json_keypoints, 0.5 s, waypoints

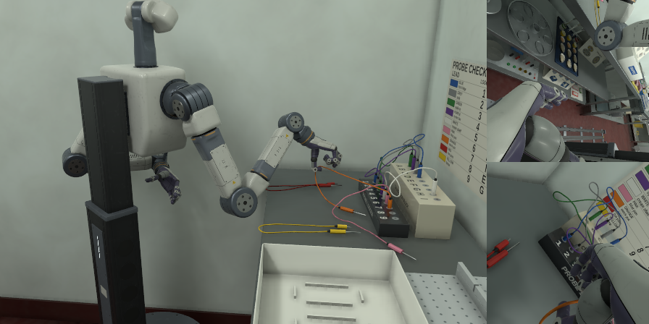R 508 -414 104, 7 -24 -97, 86 -47 18, 24, tips 16 20 106, 16 74 108, 7 43 74, -10 41 66, -21 39 59. L 98 27 14, -83 -56 -3, -51 73 46, 96, tips 15 12 123, 21 -106 124, 4 -106 125, -13 -107 122, -28 -104 102. Base. Camera -656 -1246 591, 64 70 -31, 74 -67 1
{"right": {"points": [499.4, -385.6, 220.5, 489.0, -404.0, 100.3, 527.2, -425.0, 108.4], "thumb": [16.1, 19.5, 106.4], "index": [16.3, 74.3, 107.6], "middle": [6.6, 43.4, 74.0], "ring": [-10.0, 40.6, 65.7], "little": [-21.0, 39.3, 59.4]}, "left": {"points": [198.0, 93.4, 18.7, 68.9, 69.2, 40.9, 127.7, -15.7, -12.0], "thumb": [15.0, 12.0, 123.1], "index": [21.1, -105.6, 124.2], "middle": [4.0, -106.2, 125.3], "ring": [-12.6, -106.9, 121.5], "little": [-28.2, -104.4, 102.2]}, "base": [0.0, 0.0, 0.000]}

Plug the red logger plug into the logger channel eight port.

{"right": {"points": [596.9, -322.8, 178.1, 568.0, -377.3, 72.8, 612.9, -379.9, 71.4], "thumb": [16.4, 19.3, 106.4], "index": [16.3, 74.2, 107.6], "middle": [6.6, 43.4, 74.1], "ring": [-10.0, 40.6, 65.3], "little": [-21.5, 39.3, 59.1]}, "left": {"points": [198.1, 93.5, 18.7, 68.9, 69.2, 41.0, 127.8, -15.6, -11.9]}}
